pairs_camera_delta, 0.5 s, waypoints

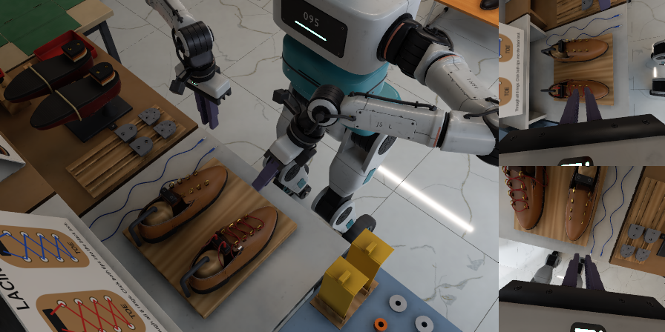R -99 -114 1142, 5 57 82, -78 -50 39, 15. L 27 35 1008, -44 57 70, 57 -43 70, 15. Base. Camera 1071, -4 -57 -82

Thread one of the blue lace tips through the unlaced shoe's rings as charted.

R: position x=+1 y=+0 z=+0 rotation rx=+0.1 ry=-0.1 rz=+0.0 | L: position x=+1 y=+0 z=+0 rotation rx=+0.0 ry=+0.3 rz=+0.3 | base forward=+0 left=+0 turn_left=-7.9
